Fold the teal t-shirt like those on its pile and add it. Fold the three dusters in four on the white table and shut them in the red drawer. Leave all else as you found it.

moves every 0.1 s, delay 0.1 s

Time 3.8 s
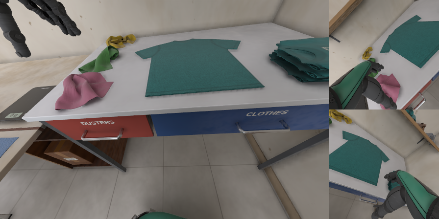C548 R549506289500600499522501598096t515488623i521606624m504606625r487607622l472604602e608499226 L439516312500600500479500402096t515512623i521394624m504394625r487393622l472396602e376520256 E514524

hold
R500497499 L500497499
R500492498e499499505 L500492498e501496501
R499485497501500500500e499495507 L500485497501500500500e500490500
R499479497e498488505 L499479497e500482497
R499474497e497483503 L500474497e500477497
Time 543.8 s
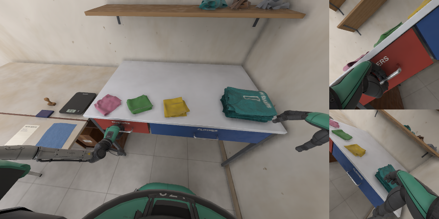C550 R606592293491598515477483596088t515495625i521599625m504598625r487599622l472599605e613538180 L427663336505587550491550414005t516458621i521439624m504437624r487437622l472437609e384563268 E506546

Lt502484493i500513496m500505499
Lt502482492i500514495m500505498r501504499
Lt502481491i500514495m500505498
Lt502481491i499514495m500506498l500502500
Li499515495
Lt502481491
Lt502480491m500506498r500504499l501502499
hold
hold
Lt502479490i499516494m500506498r500504499l500501500
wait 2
L500499496
L500499494t502478490m501506497r501505499e499498500
L499499491e499497500
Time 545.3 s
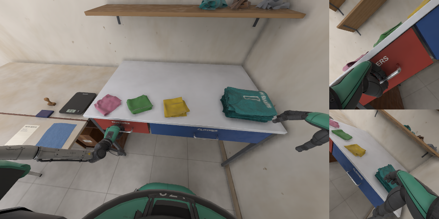C550 R606592293491598515477483596088t515495625i521599625m504598625r487599622l472599605e613538180 L427663336505587550491550414002t516457621i521441625m504440625r487438622l473439609e384563268 E506546

L499499489
L499499486i499518493m500508497r500506498
L499499485
L499499483e494500489
L499499483e494501488
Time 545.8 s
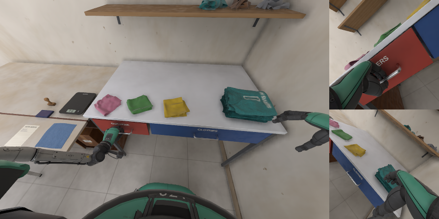C550 R606592293491598515477483596088t515495625i521599625m504598625r487599622l472599605e613538180 L426663332505586550490550414001t516456622i522440625m504440625r487438622l473439609e384563268 E506546

L498499481
L498499481
L499499485
hold
hold
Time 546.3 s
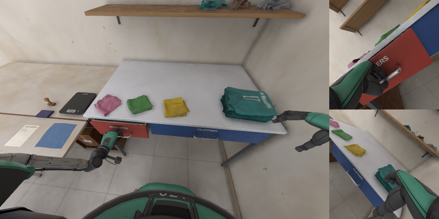C550 R606592293491598515477483596088t515495625i521599625m504598625r487599622l472599605e613538180 L426663327505587550491550414001t516456622i522440625m504440625r487438622l473439609e382563264 E506546

hold
L499499486
L498499476499500499500
L497499469498500499500
L497499468
L497499467498499500500
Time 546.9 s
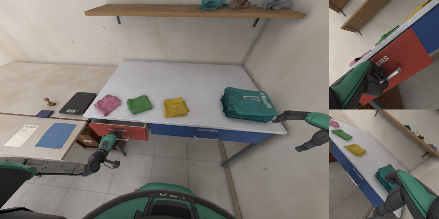C550 R606592293491598515477483596088t515495625i521599625m504598625r487599622l472599605e613538180 L425663321505587549491549414001t516456622i522440625m504440625r487438622l473439609e380562261 E506546

L497499466497499500500
L496499464497500500500
L496499462497500500500
L496499461497500500500m501508495l499502500
L496499461497499500500
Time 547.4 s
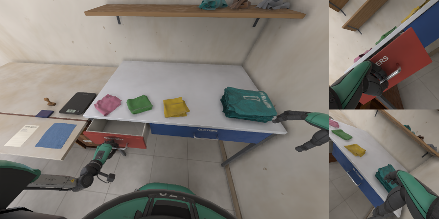C550 R606592293491598515477483596088t515495625i521599625m504598625r487599622l472599605e613538180 L424663306505589546490546412001t516456622i522440625m504440625r487438622l473439609e377560256 E506546

L496499462497500500500
L497499464497500500500
L497499466497500499500
L497499467497499499500
L497500469497499499500m500508496l500503499
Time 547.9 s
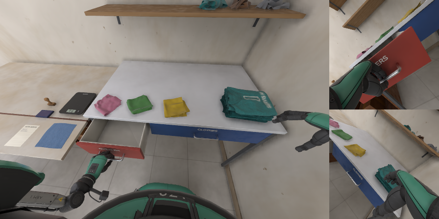C550 R606592293491598515477483596088t515495625i521599625m504598625r487599622l472599605e613538180 L422663291504591542490542410001t516456622i522441625m505440624r487438622l472439609e375558252 E506546

L497500471497500500500
L497500474e497498490
L498500475497500499500
L498500476
L498499478498499499500
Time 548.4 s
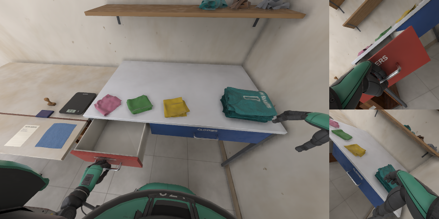C550 R606592293491598515477483596088t515495625i521599625m504598625r487599622l472599605e613538180 L421663280504592539489539409000t516456622i522441625m505440624r487438622l472440609e374558248 E506546

L499500484
hold
hold
L499500490498500499500
L499499486
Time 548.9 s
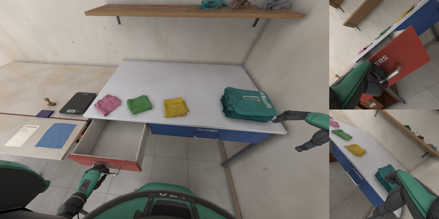C550 R606592293491598515477483596088t515495625i521599625m504598625r487599622l472599605e613538180 L420663276503592538490538408000t516456622i522441625m505440624r487438622l472439609e374558247 E506546

L498500483497499500500
L498500483i498518492l500502500
L498500483
L498500483498500499500
L498500483
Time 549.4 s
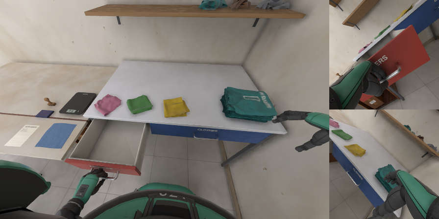C550 R606592293491598515477483596088t515495625i521599625m504598625r487599622l472599605e613538180 L420663270503593536490536407000t516456622i522441625m505440624r487438622l472439609e374557246 E506546

L499500484498500499500
L499500487
hold
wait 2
L499500490498499499500
L499500486
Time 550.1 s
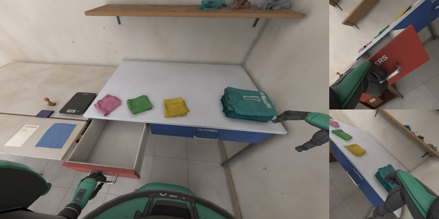C550 R606592293491598515477483596088t515495625i521599625m504598625r487599622l472599605e613538180 L420663267503594535489535407000t516456622i522441625m505440624r487438622l472439609e374557246 E506546

L498500483498500499500
L498500483498500499500
L498500483
L499500483497499499500
L499500483
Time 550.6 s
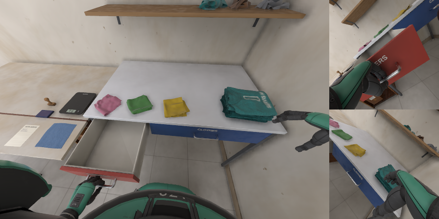C550 R606592293491598515477483596088t515495625i521599625m504598625r487599622l472599605e613538180 L419663262503594533490533406000t516456622i522441625m505440624r487438622l472439609e374557245 E506546

L499500484
L499500487e499500495
hold
hold
L500500495499500499500
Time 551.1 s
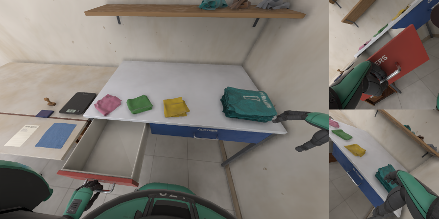C550 R606592293491598515477483596088t515495625i521599625m504598625r487599622l472599605e613538180 L419663258503595532490532406000t516456622i522441625m505441624r487438622l472439609e373557243 E506546

hold
L500500496
L500500499
L500500500t502484492i498515494m500506497
Lt502488494i498513495m500504498r501504499
Lt501494497i499506498m500502499r500502500l500501500
Lt500499500i501500500m500499500r500499500l501500500
Lt500501500i501499500m500498500r500498500l500499500
